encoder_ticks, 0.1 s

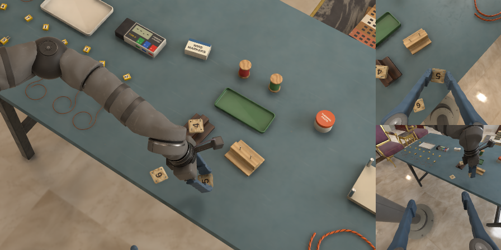R joints 10 51 14 140 -116 109 -57, 365 -210 267, 25 70 -67, 96 -29 6, 124. L joints 84 6 -98 67 -129 75 24, 678 -54 85, 35 -13 -93, -37 -93 -1, 34. Camera 366 -640 1575, 20 44 -88, 92 -39 1
2167,2632,2209,3640,733,3285,1399,124,3006,2120,936,2809,581,2904,2316,34

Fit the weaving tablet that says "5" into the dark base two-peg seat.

2168,2633,2207,3640,732,3285,1400,124,3006,2217,953,2860,579,2886,2287,29
